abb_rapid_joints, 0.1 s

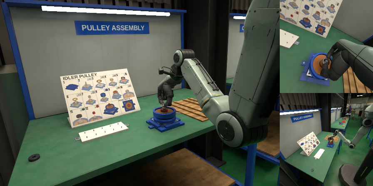R joints -10 7 123 6 -96 5, 548 135 88, -9 12 -99, 98 18 -6, 14, tips 23 33 129, 23 78 131, 8 54 76, -13 52 68. Torso joints 673. Base. Camera -225 326 352, 97 -9 -23, -11 -99 -7
MoveAbsJ [-10.4,7.2,122.6,6.0,-96.2,5.3], vmax, fine, tool0;
g_MoveTo 13.9;
Set_thumb [23.1,32.7,129.4];
Set_index [23.2,77.5,131.3];
Set_middle [8.1,53.8,76.0];
Set_ring [-13.3,51.6,67.7];
Set_torso [673.4];
Set_base [0.0,0.0,0.0];

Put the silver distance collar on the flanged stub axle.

MoveAbsJ [-10.4,6.3,121.5,5.9,-94.0,5.1], vmax, fine, tool0;
g_MoveTo 0.0;
Set_thumb [23.4,38.4,126.6];
Set_index [24.2,71.1,128.5];
Set_ring [-13.3,51.7,67.7];
Set_base [-0.2,0.0,0.0];
